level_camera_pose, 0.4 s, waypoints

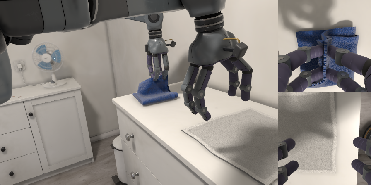R 177 216 520, 15 99 7, -91 16 -38, 99, tips 22 -59 176, 22 59 176, -22 59 176, -22 -59 176. L 63 268 1009, 0 100 0, 28 0 -96, 1, tips 22 11 174, 22 -10 174, -22 -9 173, -22 9 173. Camera 1313, -3 31 95, 99 10 0
R544554380515599507409516462099t500500500i500500500m500500500r500500500 L516567502500600500528500404001t500500500i500500500m500500500r500500500

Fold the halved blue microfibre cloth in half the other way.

R544554380515599507409516462100 L521557487502600493529492405000t500479489i500531482m500529484r500471484
